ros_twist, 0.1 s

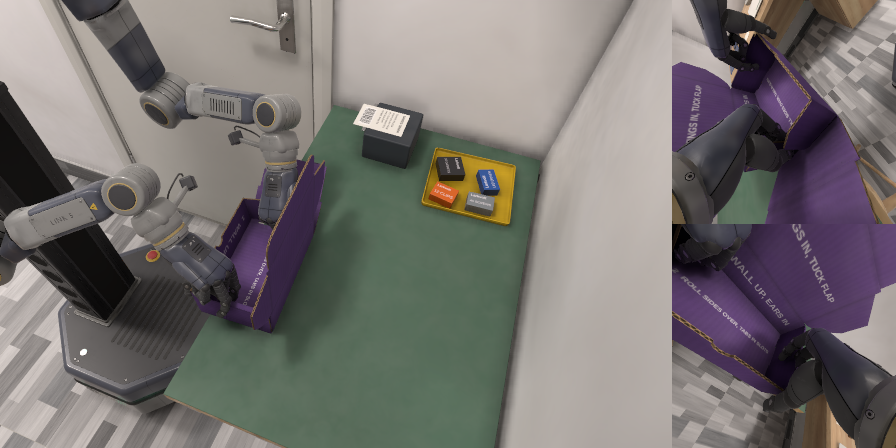R 465 -115 867, 6 -30 -95, 100 2 6, 46, tips 15 -5 124, 20 71 126, 5 41 64, -8 70 125, -21 37 55. L 515 88 840, 30 9 -95, -2 100 8, 0, tips 15 -38 124, 21 -50 126, 4 -49 125, -12 -46 119, -27 -48 108. Base. Camera 778 -391 1605, -19 56 -81, 94 35 2

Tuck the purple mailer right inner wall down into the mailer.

right_twist: {linear: {x: -0.003, y: 0.003, z: -0.003}, angular: {x: 0.16, y: 0.01, z: -0.01}}
right_gripper: {position: 0.050}
right_thumb: {thumb_x: 0.000, thumb_y: 0.000, thumb_z: 0.000}
right_index: {index_x: 0.004, index_y: 0.024, index_z: -0.007}
right_middle: {middle_x: 0.014, middle_y: -0.001, middle_z: -0.003}
right_ring: {ring_x: 0.000, ring_y: 0.000, ring_z: 0.000}
right_little: {little_x: 0.000, little_y: 0.000, little_z: 0.000}
left_twist: {linear: {x: 0.000, y: 0.000, z: 0.000}, angular: {x: 0.00, y: 0.00, z: 0.00}}
left_gripper: {position: 0.000}
left_thumb: {thumb_x: 0.000, thumb_y: 0.000, thumb_z: 0.000}
left_index: {index_x: 0.000, index_y: 0.000, index_z: 0.000}
left_middle: {middle_x: 0.000, middle_y: 0.000, middle_z: 0.000}
left_ring: {ring_x: 0.000, ring_y: 0.000, ring_z: 0.000}
left_little: {little_x: 0.000, little_y: 0.000, little_z: 0.000}
cmd_vel: {linear: {x: 0.000, y: 0.000}, angular: {z: 0.00}}
